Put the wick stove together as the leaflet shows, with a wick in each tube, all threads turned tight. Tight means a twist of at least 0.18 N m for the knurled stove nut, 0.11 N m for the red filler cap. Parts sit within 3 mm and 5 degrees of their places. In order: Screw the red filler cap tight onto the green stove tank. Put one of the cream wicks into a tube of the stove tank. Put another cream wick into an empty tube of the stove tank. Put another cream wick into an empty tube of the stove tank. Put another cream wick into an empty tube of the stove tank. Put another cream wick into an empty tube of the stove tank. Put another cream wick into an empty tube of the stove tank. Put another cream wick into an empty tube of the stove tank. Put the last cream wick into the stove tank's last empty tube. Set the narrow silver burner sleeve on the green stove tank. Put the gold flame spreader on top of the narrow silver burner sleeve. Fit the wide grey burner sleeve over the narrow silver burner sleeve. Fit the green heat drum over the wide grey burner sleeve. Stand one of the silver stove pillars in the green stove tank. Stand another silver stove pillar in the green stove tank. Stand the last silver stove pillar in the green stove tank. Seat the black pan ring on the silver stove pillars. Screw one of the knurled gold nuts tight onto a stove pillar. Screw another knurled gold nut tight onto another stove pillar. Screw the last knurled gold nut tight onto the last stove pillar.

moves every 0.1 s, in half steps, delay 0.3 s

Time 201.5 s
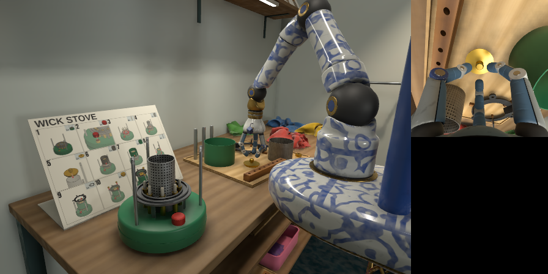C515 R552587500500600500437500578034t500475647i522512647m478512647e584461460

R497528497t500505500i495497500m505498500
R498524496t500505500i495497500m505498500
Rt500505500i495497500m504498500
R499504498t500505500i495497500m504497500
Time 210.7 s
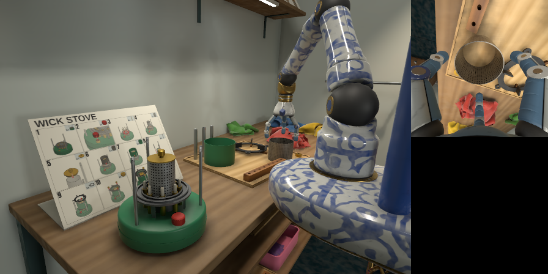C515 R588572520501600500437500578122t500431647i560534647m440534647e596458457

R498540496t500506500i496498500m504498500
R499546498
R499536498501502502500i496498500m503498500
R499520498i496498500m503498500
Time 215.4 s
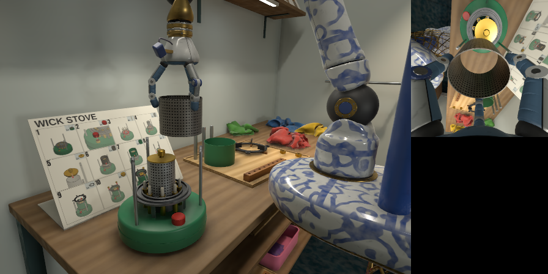C515 R482523401501600501439500579104t500440647i552529647m448529647e558448420

R492590491
R499584498498500501500
R501564502m519486499
R501540502e489510511
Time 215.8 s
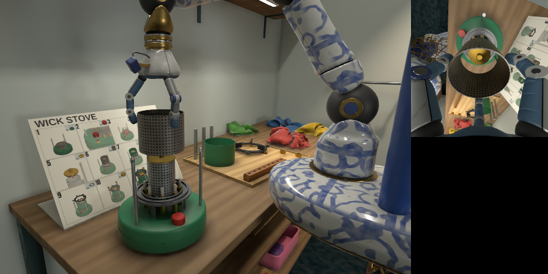C515 R475536392501600501439500579104t500440647i552529647m448529647e548453420

R502518504
hold
hold
R502498499
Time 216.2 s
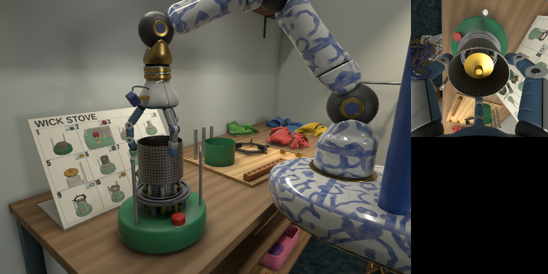C515 R475548393500600500439500579104t500439647i552528647m448528647e544456422

hold
hold
R500514500
R500530500503500501500
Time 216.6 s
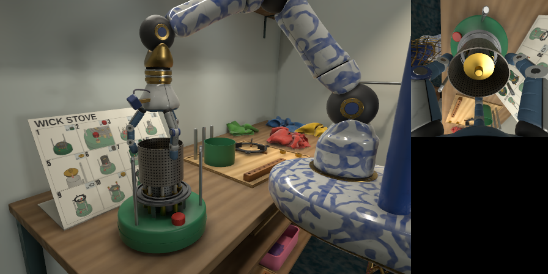C515 R475548393500600500439500579104t500439647i552528647m448528647e545456422

R500534500504500500500
R502530499
R500522500
R501514502
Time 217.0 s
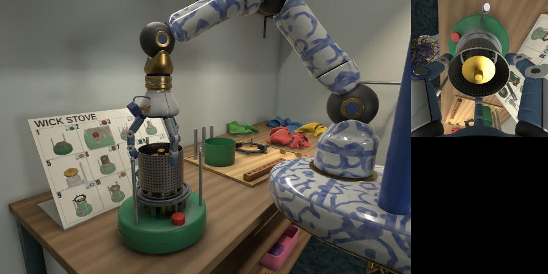C515 R475554393500600502439498579104t500439647i552528647m448528647e542457421

R501508502
hold
Ri481486499m519486499
R502502499500500500500
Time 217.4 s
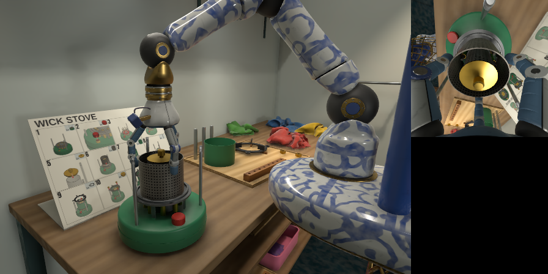C515 R475557393500600502439498579104t500439647i552528647m448528647e541458421

Rt500513500i486489500m514489500
Rt500504500i495496500m505496500
R500500500t500499500i501500500m499500500
R500498500t500499500i501501500m499501500
R502492499t500498500i501501500m498501500
R502470499t500498500i502501500m498501500
R501446502t500494500i505503500m495503500
R508434514t500490500i509506500m491506500
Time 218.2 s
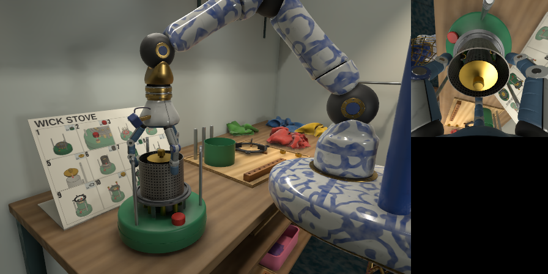C515 R475557393500600502439499579108t500437647i554529647m446529647e541458422

R517436530t500490500i513508500m488509500
R532452554t500489501i513509500m488509500e552474515
R545474575e561474520
R550492587t500493500
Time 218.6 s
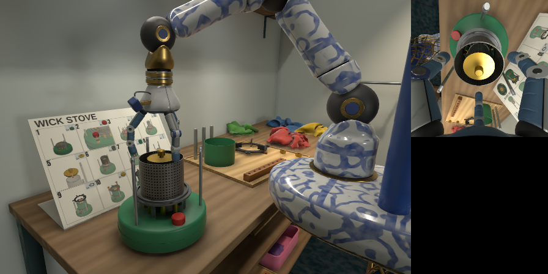C515 R476546395500600502439498579123t500429647i560534647m439534647e549453421

R550504592t500497499
R548512593
R549518595
R547520595
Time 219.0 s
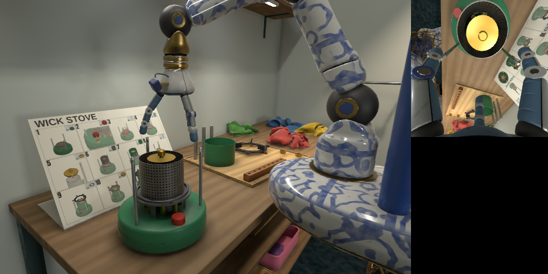C515 R486541411500600501439499579142t500419647i571541647m429541647e562447424

R544520594
R541520596500502500500
R539520597e519502529
R537520597e516506537
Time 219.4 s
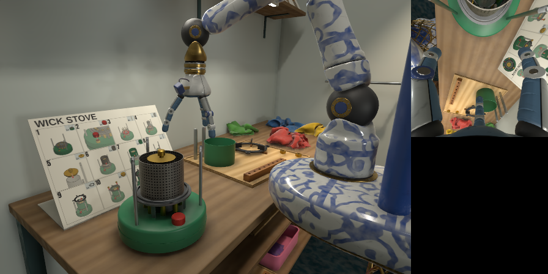C515 R496545431500600501439499579142t500418647i571541647m429541647e570445426

R536522600
R531522600
R529522600
R527524599
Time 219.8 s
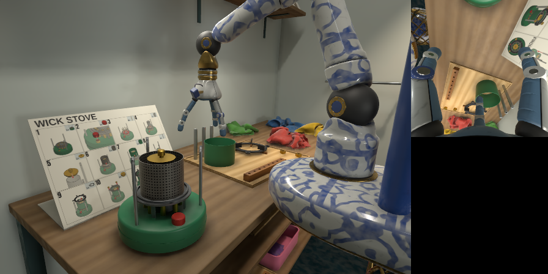C515 R505549452500600500440500580142t500418647i571541647m429541647e573447434

R524524598
R522526599
R521530602e505538559
R519532601503502501500e504542561
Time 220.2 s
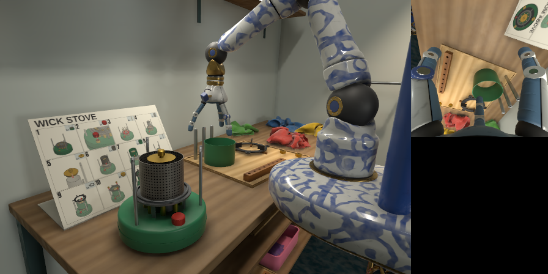C515 R511554474500600500440500580142t500418647i571541647m429541647e574451444

R517536597
R514540585
R511544571
R505540548
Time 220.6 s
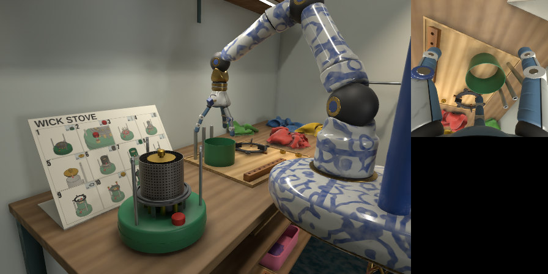C515 R516561496500600500440500580142t500418647i571541647m429541647e575460457

R501532523
R499516507
R501504502500500500500
hold
